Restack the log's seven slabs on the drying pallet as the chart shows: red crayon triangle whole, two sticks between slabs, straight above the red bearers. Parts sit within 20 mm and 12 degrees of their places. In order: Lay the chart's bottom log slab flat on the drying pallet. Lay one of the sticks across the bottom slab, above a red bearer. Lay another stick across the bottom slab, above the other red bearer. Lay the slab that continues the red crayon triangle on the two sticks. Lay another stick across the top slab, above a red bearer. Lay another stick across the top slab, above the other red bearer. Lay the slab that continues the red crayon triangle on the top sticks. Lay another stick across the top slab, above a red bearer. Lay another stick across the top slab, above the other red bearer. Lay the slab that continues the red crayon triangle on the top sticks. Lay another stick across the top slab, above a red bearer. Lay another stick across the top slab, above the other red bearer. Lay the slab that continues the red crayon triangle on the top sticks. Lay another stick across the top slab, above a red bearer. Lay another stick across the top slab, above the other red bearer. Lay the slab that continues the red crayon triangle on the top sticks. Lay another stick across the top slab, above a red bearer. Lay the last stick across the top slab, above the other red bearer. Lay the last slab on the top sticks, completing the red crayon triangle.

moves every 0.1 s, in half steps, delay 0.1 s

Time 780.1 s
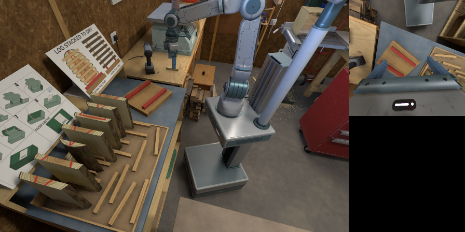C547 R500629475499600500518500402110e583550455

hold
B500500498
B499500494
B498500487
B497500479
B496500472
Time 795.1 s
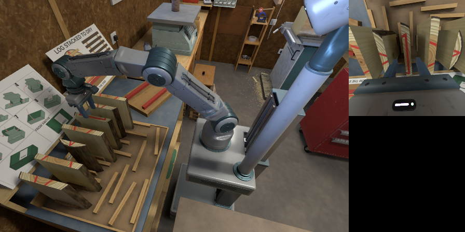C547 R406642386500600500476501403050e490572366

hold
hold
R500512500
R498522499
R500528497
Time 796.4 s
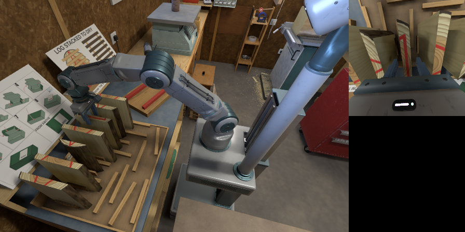C547 R405655385500600500476501403050e488574365

hold
hold
R500500500499500502460
R500502500500500500460
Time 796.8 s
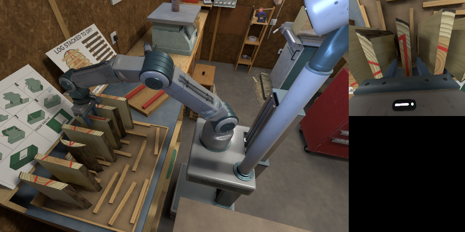C547 R405656385500600500476500403049e488574365

R500502500500500500460
R500500500500500500478
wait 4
R499476502
R502452501
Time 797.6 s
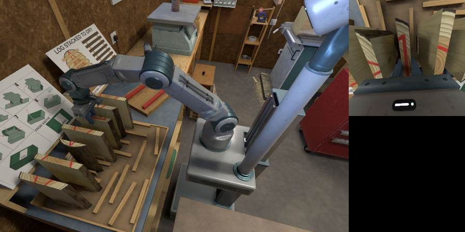C547 R405656385500600500476500403022e488574366

R506434502499498502500
R517428500496494502500
R542434500494488501500e548456502
R572444499493480503500e571440503
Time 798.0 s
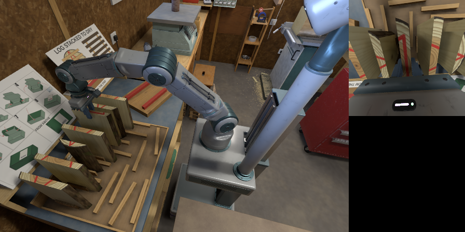C547 R408643385500600498479498402022e494568367

R598458500493474503500e589434509
R608466503493474500500
R610476506494474498500
R612482508497474498500
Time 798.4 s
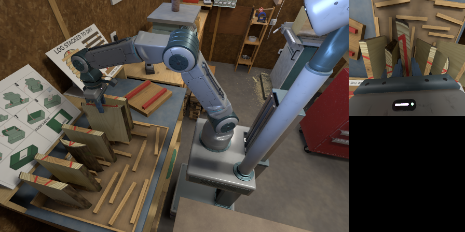C547 R428636386500600493497493400022e514555370

R613488513498476499500
R611490519500476497500
R606494530501476498500
R601496544506476499500
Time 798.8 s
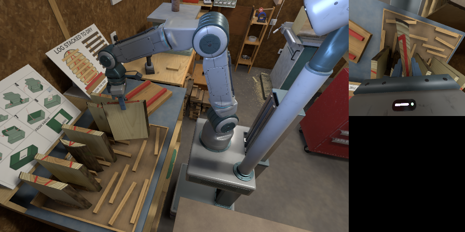C547 R452634389502600493515493401022e535547375

R590498563512478501500
R575500582516480501500
R553502598519482504500
R536502608521484508500
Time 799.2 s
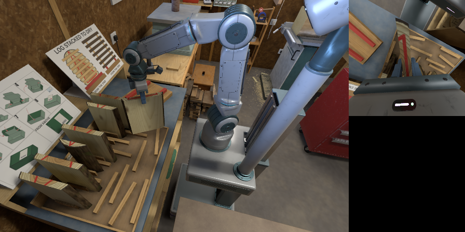C547 R469635403501600504531503405022e549545379

R518502613525484510500
R507504615528484512500
R492506612530484513500
R484506611529484515500
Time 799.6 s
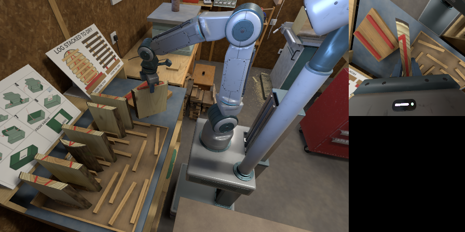C547 R473637427491597522541524412022e552545381

R477510606529482518500
R475516602528482520500
R475520595528482520500
R476524590528482520500
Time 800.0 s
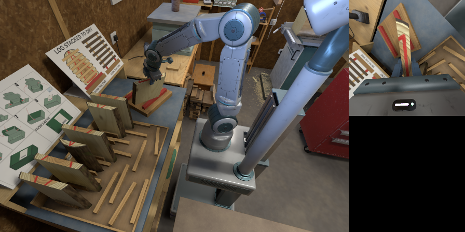C547 R469641449474589539548547426022e545545382

R477526582528484520500
R480528574526484518500
R486524561521486515500
R495520553518490513500
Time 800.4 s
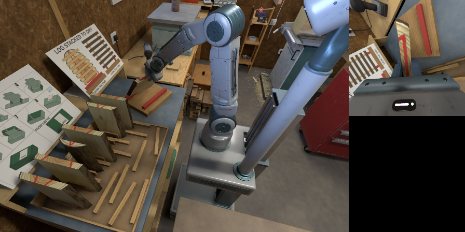C547 R464647465457576550549565443022e536547387

R495516545516492511500e486510548
R495520545517488514500e489514558
R498528552518484520500e486520573
R499538553517480524500e482528585
